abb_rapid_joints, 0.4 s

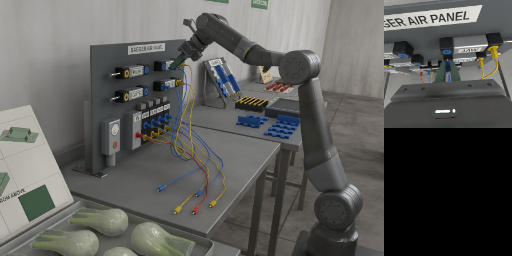R joints 11 31 34 8 70 -11, 731 -164 346, 71 0 -71, 0 -100 1, 11. Torso joints 295. Base. Camera 52 1123 538, 40 -87 -29, -90 -43 6
MoveAbsJ [10.8,31.4,33.9,8.0,70.2,-10.8], vmax, fine, tool0;
g_MoveTo 11.2;
Set_torso [295.0];
Set_base [0.0,0.0,0.0];

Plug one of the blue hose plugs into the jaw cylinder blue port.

MoveAbsJ [10.0,32.3,32.8,5.9,70.2,-8.1], vmax, fine, tool0;
g_MoveTo 0.0;
Set_base [-0.1,0.0,0.0];
